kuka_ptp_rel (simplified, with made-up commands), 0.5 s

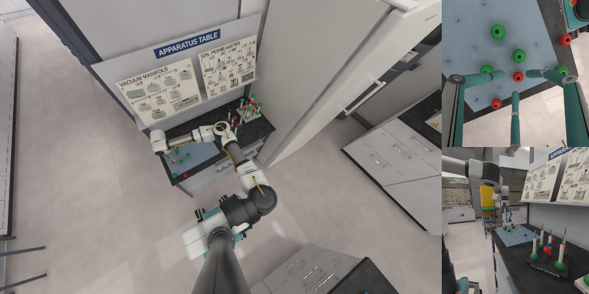R joints 82 8 -95 87 82 -83 -48, 563 100 91, -1 0 -100, -61 79 0, 45, tips 0 -29 200, 25 15 200, -25 14 199. Torso joints 453. Base. Camera 37 -32 1108, 39 -20 -90, -45 -89 0

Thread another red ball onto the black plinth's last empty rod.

PTP_REL {A1 -1.78, A2 -2.01, A3 -1.29, A4 -2.56, A5 -1.60, A6 1.74, A7 -0.01}
GRIP(45.1)
SET_torso({t1 3.7})
